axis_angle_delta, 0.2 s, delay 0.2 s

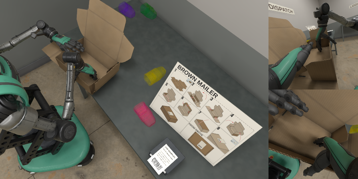R 365 -67 862, -40 0 -92, 91 4 -40, 96, tips 16 -12 123, 21 105 124, 5 110 125, -13 107 122, -28 105 102. L 380 108 872, -8 -58 -81, -55 70 -44, 28, tips 55 -104 74, 26 -141 101, 4 -153 102, -18 -145 98, -38 -125 82. Base. Camera 213 -692 1794, 32 37 -87, 78 -62 2

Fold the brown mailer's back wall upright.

right position: -0.1 0.0 -1.1; rotation: -0.25 0.94 -0.23 2.3; gripper: 9.6; thumb: 0.3 0.3 0.1; index: 0.0 0.0 0.0; middle: -0.3 -0.2 0.1; ring: 0.0 0.1 0.0; little: -0.1 0.0 0.0
left position: -0.9 -0.2 -1.5; rotation: -0.20 0.98 0.02 2.4; gripper: 2.8; thumb: 0.1 0.0 0.0; index: 0.0 -0.3 -0.4; middle: 0.0 0.0 0.0; ring: 0.0 0.0 -0.1; little: -0.4 0.3 0.4
base: 0.0 0.0 0.0
